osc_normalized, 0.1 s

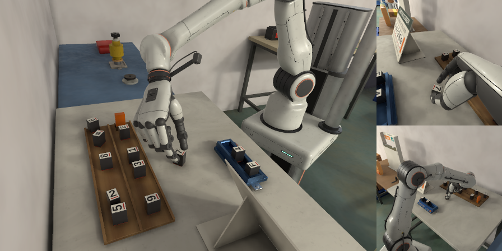R 593 -47 889, -19 42 -89, 92 40 -1, 18, tips 21 39 177, 21 95 179, 9 62 105, -14 57 94, -30 55 84. Base. Camera 966 332 1316, -61 -58 -54, -72 69 7

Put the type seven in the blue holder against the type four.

[0.004, -0.002, -0.004, 0.000, 0.000, 0.000, 0.87, 0.000, 0.037, 0.000, 0.006, -0.037, 0.000, 0.000, 0.000, 0.000, 0.000, 0.000, 0.000, 0.000, 0.000, 0.000, 0.000, 0.000, 0.000]
